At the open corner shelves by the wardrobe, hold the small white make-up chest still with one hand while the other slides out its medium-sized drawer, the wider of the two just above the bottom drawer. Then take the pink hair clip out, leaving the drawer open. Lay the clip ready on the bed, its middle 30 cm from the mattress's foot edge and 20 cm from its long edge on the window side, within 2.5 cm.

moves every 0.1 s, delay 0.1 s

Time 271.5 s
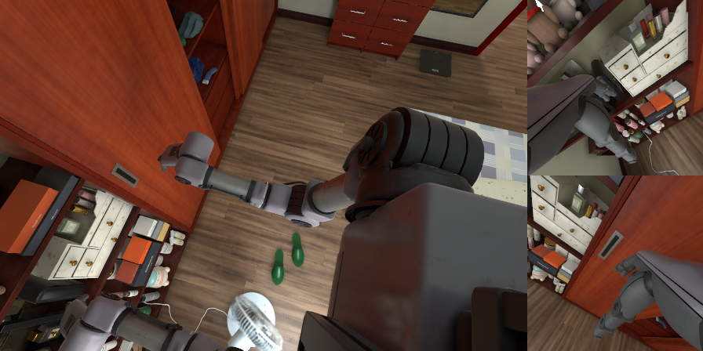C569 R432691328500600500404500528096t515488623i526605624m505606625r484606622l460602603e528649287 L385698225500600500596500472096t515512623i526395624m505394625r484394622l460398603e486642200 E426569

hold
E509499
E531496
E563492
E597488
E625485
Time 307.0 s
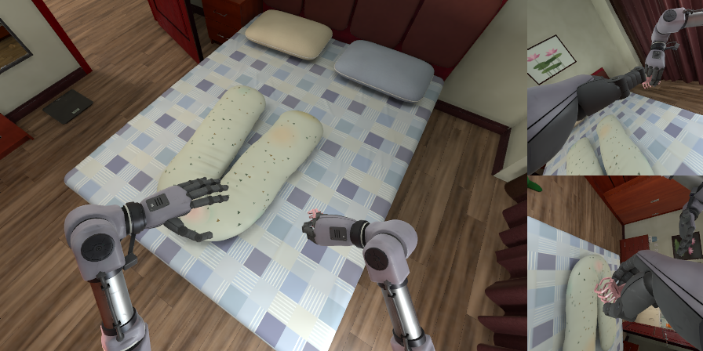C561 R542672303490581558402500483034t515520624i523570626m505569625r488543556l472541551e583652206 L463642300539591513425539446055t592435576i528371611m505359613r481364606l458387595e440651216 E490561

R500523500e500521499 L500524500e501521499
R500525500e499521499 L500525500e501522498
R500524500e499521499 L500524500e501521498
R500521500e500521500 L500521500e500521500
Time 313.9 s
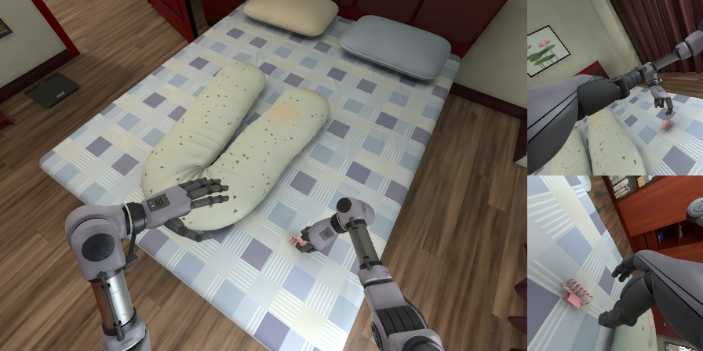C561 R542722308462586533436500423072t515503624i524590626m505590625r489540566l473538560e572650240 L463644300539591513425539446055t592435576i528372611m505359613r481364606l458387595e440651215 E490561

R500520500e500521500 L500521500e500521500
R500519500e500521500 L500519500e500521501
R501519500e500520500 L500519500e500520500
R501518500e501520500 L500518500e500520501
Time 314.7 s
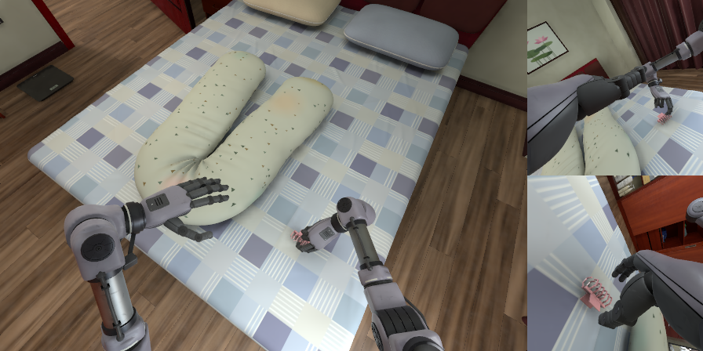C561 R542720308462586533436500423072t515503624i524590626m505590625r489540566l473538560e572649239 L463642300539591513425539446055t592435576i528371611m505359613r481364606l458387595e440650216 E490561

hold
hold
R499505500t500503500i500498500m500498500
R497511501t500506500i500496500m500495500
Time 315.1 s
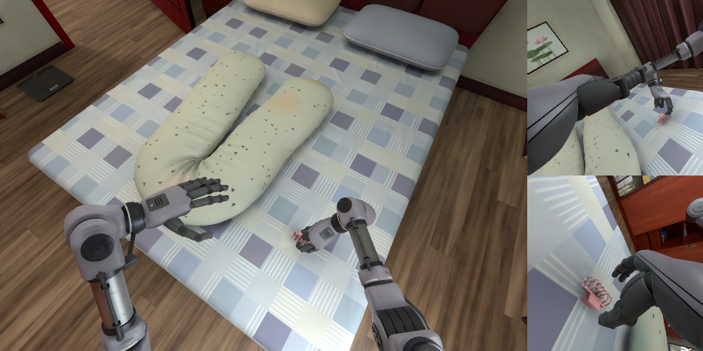C561 R542721308462586533436500423072t515503624i524590626m505590625r489540566l473538560e572649239 L463642300539591513425539446055t592435576i528371611m505359613r481364606l458387595e440650216 E490561

R496517502499500500500t500506500i500496500m500495500
R495519503t500505500i500496500m500495500
R494521503t500505500i500496500m500495500
R494521503t500505500i500496500m500495500
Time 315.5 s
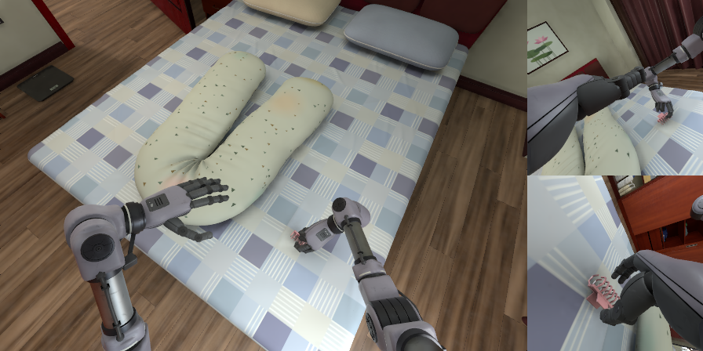C561 R540729309461587532436499423058t515511624i524584626m505583625r489540566l473538560e568647245 L463642300539591513425539446055t592435576i528371611m505359613r481364606l458387595e440650216 E490561

R496518502t500504500i500496500m500495500
R497513501t500504500i500495500m500495500
Rt500504500i500495500m500495500
R500502500t500504500i500495500m500495500
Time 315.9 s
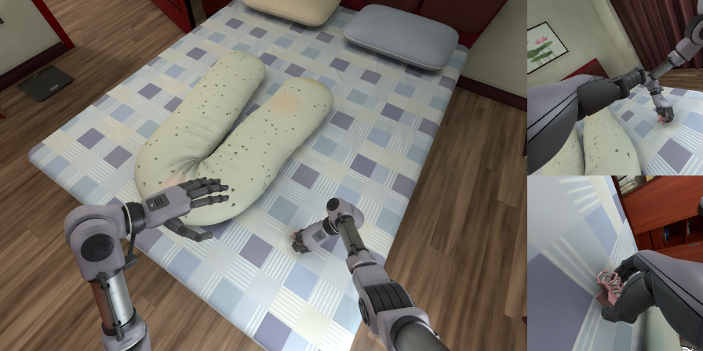C561 R539735310461587532436500423047t515516624i523578626m505577625r489540566l473538560e566645251 L463642300539591513425539446055t592435576i528371611m505359613r481364606l458387595e440650216 E490561

Rt500504500i499495500m500495500
Rt500504500i499495500m500499500
R500500500t500502500i500499500m500499500
Rt501507499i500497499m500497499r500500499l500500498
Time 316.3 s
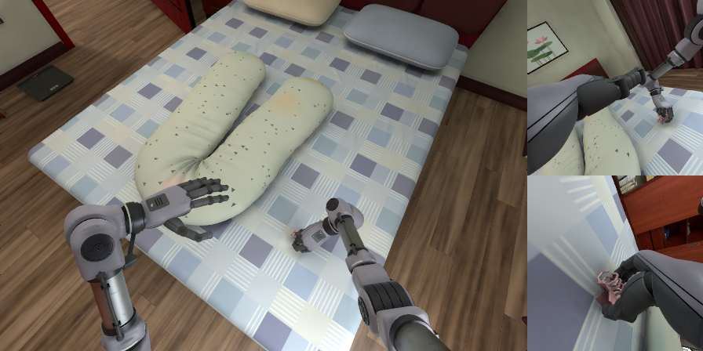C561 R539735310462587532436500423043t515517624i523575626m505575626r489540566l473538560e566645251 L463642300539591513425539446055t592435576i528371611m505359613r481364606l458387595e440650216 E490561

Rt501511498i500495499m500494498r500500497
Rl500500497
Rt501510499i499493499m500493499r500500497
R500495500r500500497l500500498
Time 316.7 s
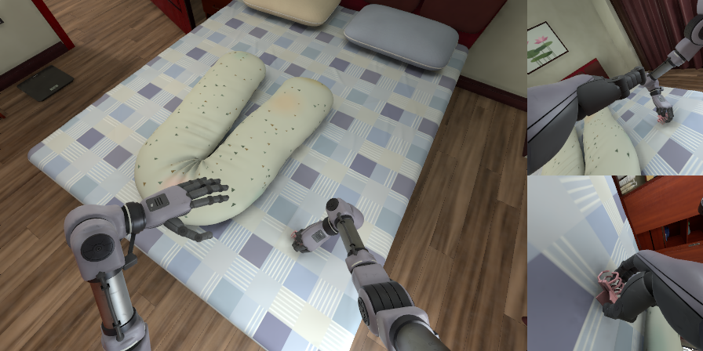C561 R539735310462587532436500423040t515520624i523575625m505574625r489540563l473538557e566645251 L463642300539591513425539446055t592435576i528371611m505359613r481364606l458387595e440650216 E490561

R500489500m500493498l500500498
R501480498r500500497l500500498
R503473494
R510478480r500501497l500501498
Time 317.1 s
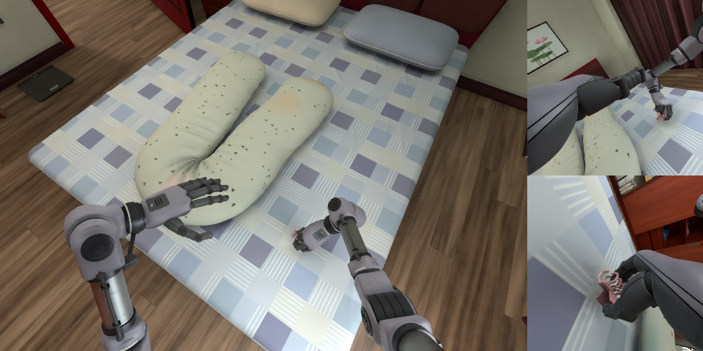C561 R539727309462587532436500424040t515519624i523574625m505573625r489540559l473538554e568648243 L463642300539591513425539446055t592435576i528371611m505359613r481364606l458387595e440650216 E490561

R517487466
R521495457
R522499454r500501499l500501498
R522502455
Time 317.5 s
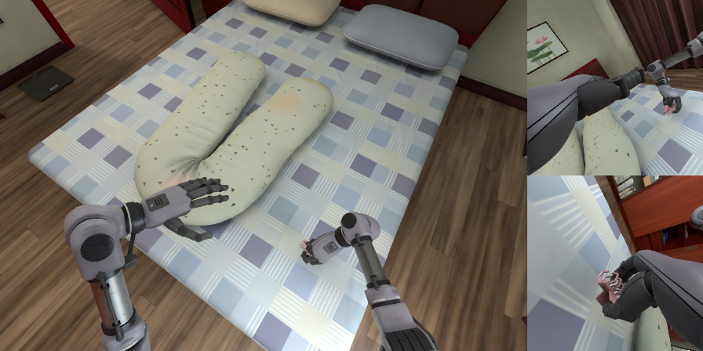C561 R547723293462587532435500424040t515519624i523574625m505573625r488542557l473539552e578651224 L463642300539591512425539446055t592435576i528371611m505359613r481364606l458387595e440650216 E490561

R521505459
R514514473
R507522486
R501522497
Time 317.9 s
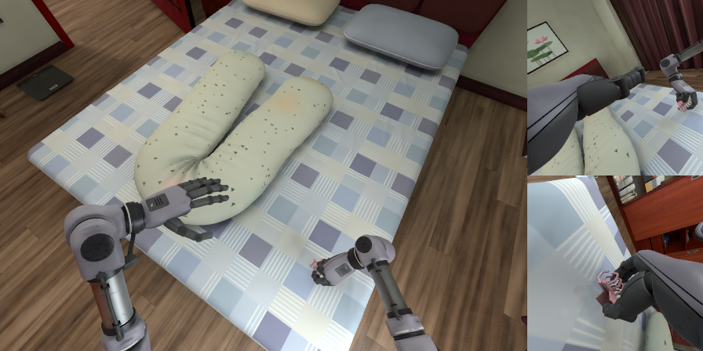C561 R553727281462587532436500424040t515519624i523574625m505573625r488542556l472539551e585651214 L464642300539591512425539446055t592435576i528371611m505359613r481364606l458387595e440650216 E490561

R499517501
R499513501
R500509499
hold
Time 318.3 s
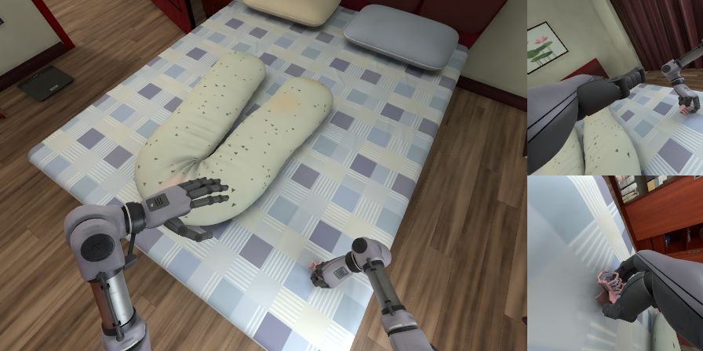C561 R553735281461587532436499423040t515519624i523574625m505573625r488542556l472539551e582651217 L463642300539591513425539446055t592435576i528371611m505359613r481364606l458387595e440650216 E490561

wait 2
Rt500508499i500496499m500496499r500501499l500501500
Rt500503500i500499500m500499500r500501500
Rt500499500i500501500m500501500r500499500l500499500
Rr500499501l500499500
R500501500t500499500i500501500
Rt500499500m500501500
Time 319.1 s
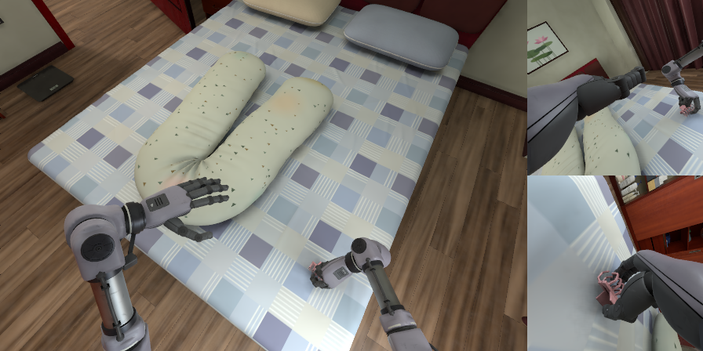C561 R553735281462587532436500424043t515517624i523576625m505575625r488542557l472539551e582651217 L463642300539591513425539446055t592435576i528371611m505359613r481364606l458387595e440650216 E490561

Rt500497500i500503500m500503500
Rt501493500i501506500m500508500r500499502l500499502
Rt501491500i501509500m500510500r500499505l500499505
Rt500489500i501510500m500511500r500498506l500500506
Rt500489500i501511500m500511500r500499506l500499505
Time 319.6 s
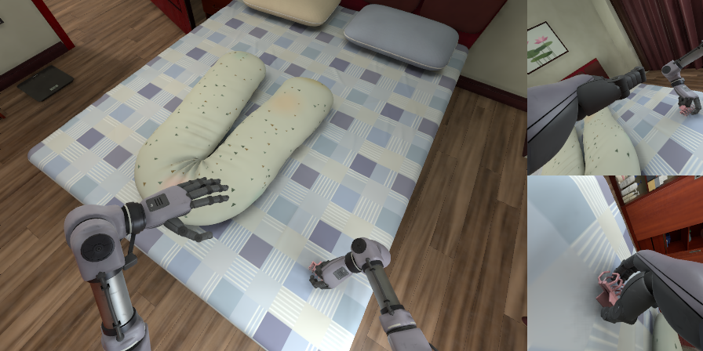C561 R553735281462587532436500424059t515509624i524584626m505584625r489541560l473538555e582651217 L463642300539591513425539446055t592435576i528372611m505359613r481364606l458387595e440650216 E490561

Rt500490500i501510500m500510500l500499503
Rm500507500r500500503l500499502
hold
hold
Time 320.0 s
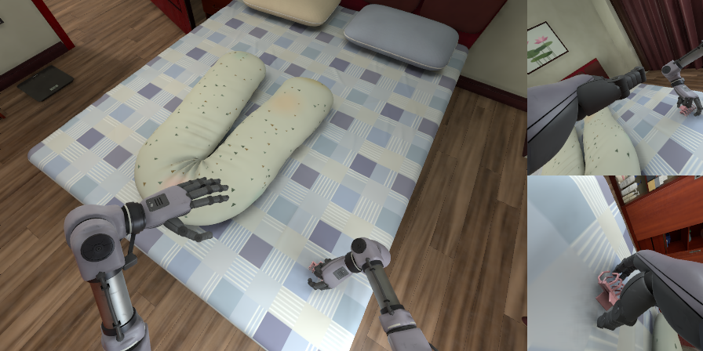C561 R553735281462587532436500424083t515498624i525595626m505596625r489540566l473537559e582651217 L463642300539591513425539446055t592435576i528371611m505359613r481364606l458387595e440650216 E490561

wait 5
R500499500
R501495499
R502490499
R503483498
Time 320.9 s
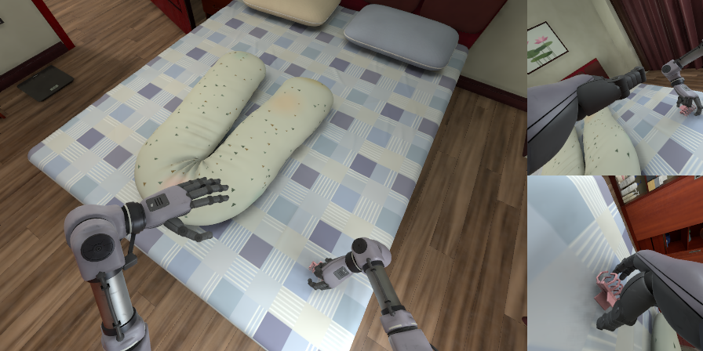C561 R553733281462587532436500424083t515498624i525595626m505596625r489540566l473537559e583651216 L463642300539591513425539446055t592435576i528371611m505359613r481364606l458387595e440650216 E490561

R503477497
R504472496
R505468495
R508462494
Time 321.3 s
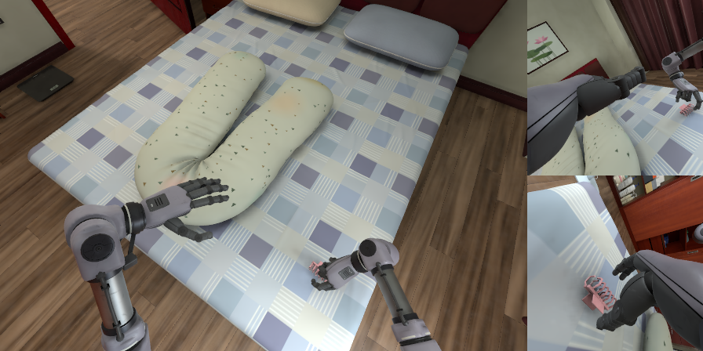C561 R555721279462587532436500424083t515498624i525595626m505596625r489540566l473537559e590649210 L463642300539591513425539446055t592435576i528371611m505359613r481364606l458387595e440650216 E490561

R510459493
R510460493
R508467493
R505476495
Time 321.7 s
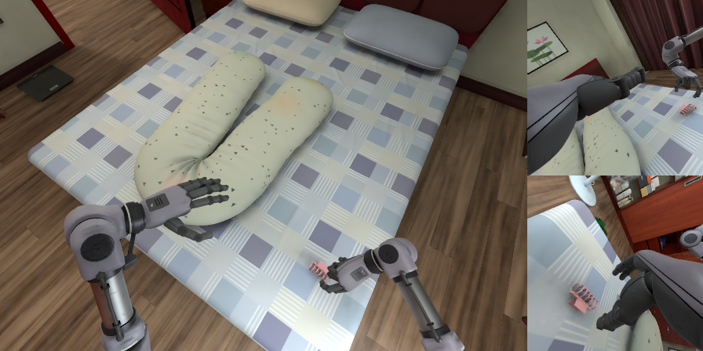C561 R559705276462587532436500424083t515498624i525595626m505596625r489540566l473537559e603643205 L463642300539591513425539446055t592435576i528371611m505359613r481364606l458387595e440650216 E490561

R503486498
R501493499
hold
R500500500
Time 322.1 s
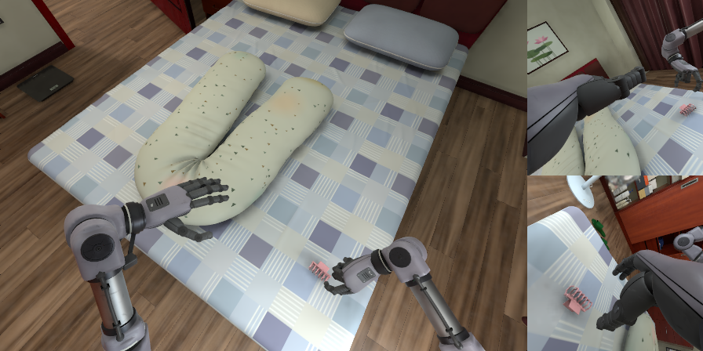C561 R560701275462587532436500424083t515498624i525595626m505596625r489540566l473537559e607641204 L463642300539591513425539446055t592435576i528371611m505359613r481364606l458387595e440650216 E490561

hold
hold
hold
hold
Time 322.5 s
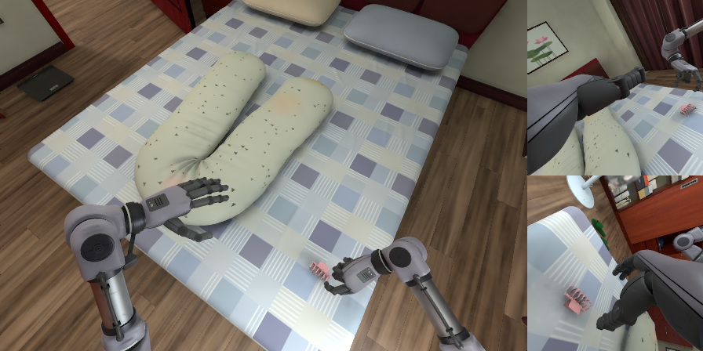C561 R560701275462587532436500424083t515498624i525595626m505596625r489540566l473537559e607641204 L463642300539591513425539446055t592435576i528371611m505359613r481364606l458387595e440650216 E490561

hold
hold
hold
hold
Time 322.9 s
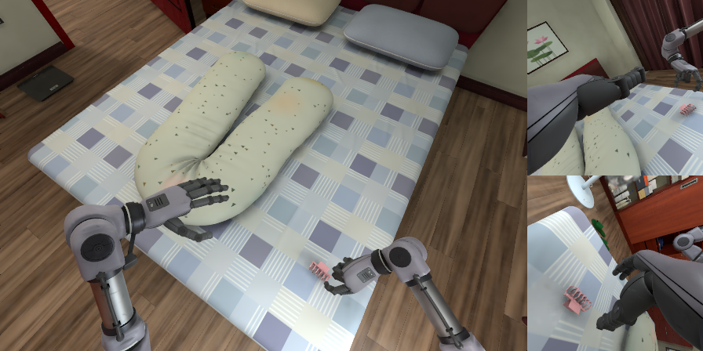C561 R560701275462587532436500424083t515498624i525595626m505596625r489540566l473537559e607641204 L463642300539591513425539446055t592435576i528371611m505359613r481364606l458387595e440650216 E490561

done
